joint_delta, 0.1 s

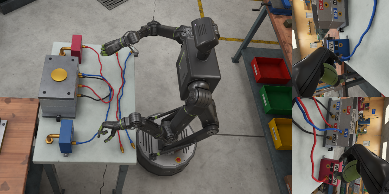R joints 46 44 -42 120 25 -79 -11, 546 -220 179, 53 -48 -70, 68 74 1, 18, tips 15 24 125, 15 70 125, 6 43 74, -10 40 66, -21 39 60. L joints 17 13 9 116 11 -78 -57, 537 346 118, 44 56 -70, -79 61 -1, 17, tips 15 -24 124, 15 -70 126, 6 -43 74, -10 -40 66, -21 -39 60. Torso joints 462. Base. Camera 550 1049 1620, -15 -54 -83, -99 5 14

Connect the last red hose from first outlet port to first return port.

R472511503523447454559499t500500500i500499500m500500500r500500500l500500500 L488489463533390474596499t500500500i500500500m500499500r500500500l500500499 T499 B500500500
